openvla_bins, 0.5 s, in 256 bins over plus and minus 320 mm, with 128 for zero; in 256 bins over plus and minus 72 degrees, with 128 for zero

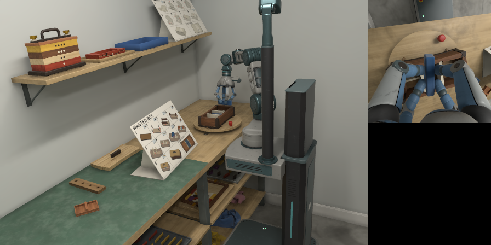R 261 -137 2159, -4 99 15, -100 -3 -8, 30, tips 0 -24 156, 24 0 156, 0 25 157, -24 0 157. Base. Camera 817, -9 -93 -35

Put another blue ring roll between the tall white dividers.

107 143 132 121 114 132 24 128 128 128 128 128 128 128 128 128 128 128 128 128 128 128
